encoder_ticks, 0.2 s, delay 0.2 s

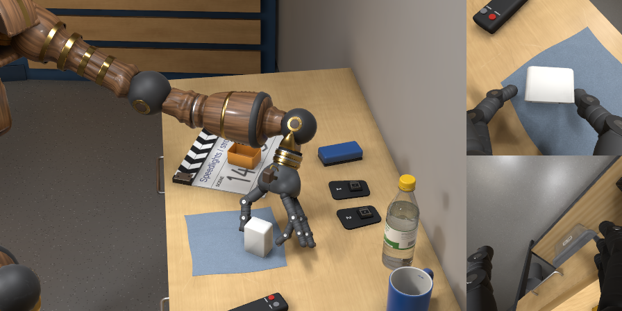R joints 53 0 62 0 -114 -90, 699 -236 95, 0 0 -100, 0 100 0, 126, tips 0 -75 145, 23 74 147, 0 74 147, -23 74 147. L joints 56 23 34 52 -99 -7, 702 343 47, 8 -63 -77, -99 -13 0, 68, tips 0 44 145, 23 -102 129, 0 -41 147, -23 -103 129. Torso joints 795. Camera 1464 -640 1122, -53 62 -58, 77 64 -2
2649,2048,2748,2047,747,1024,126,0,-75,145,23,74,147,0,74,147,-23,74,147,2680,2306,2438,2638,926,1963,68,0,44,145,23,-102,129,0,-41,147,-23,-103,129,795

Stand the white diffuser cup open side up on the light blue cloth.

2649,2047,2748,2047,747,1024,126,0,-75,145,23,74,147,0,74,147,-23,74,147,2682,2307,2432,2644,929,1959,51,0,34,145,23,-102,129,0,-31,147,-23,-104,128,795
